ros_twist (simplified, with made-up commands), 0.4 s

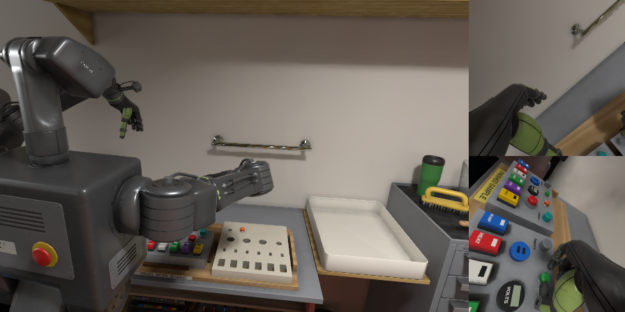R 493 -5 65, 1 1 -100, 23 97 1, 14, tips 18 27 107, 18 68 108, 7 44 65, -10 42 58, -22 41 52. L 529 149 427, 0 0 -100, -100 0 0, 96, tips 15 12 123, 21 -106 124, 4 -106 125, -13 -107 122, -28 -104 102. Base. Camera -393 -434 681, 93 20 -31, 22 -98 3

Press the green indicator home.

right_twist: {linear: {x: 0.004, y: 0.035, z: 0.010}, angular: {x: -0.02, y: 0.02, z: 0.00}}
right_gripper: {position: 0.013}
right_thumb: {thumb_x: 0.000, thumb_y: 0.000, thumb_z: 0.000}
right_index: {index_x: 0.000, index_y: -0.003, index_z: 0.000}
right_middle: {middle_x: 0.000, middle_y: -0.001, middle_z: 0.016}
right_ring: {ring_x: 0.000, ring_y: -0.002, ring_z: 0.016}
right_little: {little_x: 0.002, little_y: -0.003, little_z: 0.014}
left_twist: {linear: {x: 0.000, y: 0.001, z: 0.000}, angular: {x: 0.00, y: 0.00, z: 0.00}}
left_gripper: {position: 0.096}
left_thumb: {thumb_x: 0.000, thumb_y: 0.000, thumb_z: 0.000}
left_index: {index_x: 0.000, index_y: 0.000, index_z: 0.000}
left_middle: {middle_x: 0.000, middle_y: 0.000, middle_z: 0.000}
left_ring: {ring_x: 0.000, ring_y: 0.000, ring_z: 0.000}
left_little: {little_x: 0.000, little_y: 0.000, little_z: 0.000}
cmd_vel: {linear: {x: 0.000, y: 0.000}, angular: {z: 0.000}}
